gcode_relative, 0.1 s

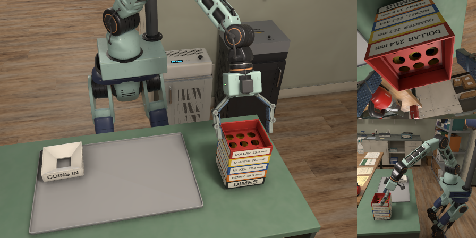R 654 275 159, 49 -2 -87, 6 100 1, 138. Base. Camera 1360 -93 864, -75 18 -64, 23 97 1

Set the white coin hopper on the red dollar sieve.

G91 G1 X-3.0 Y-10.3 Z13.5
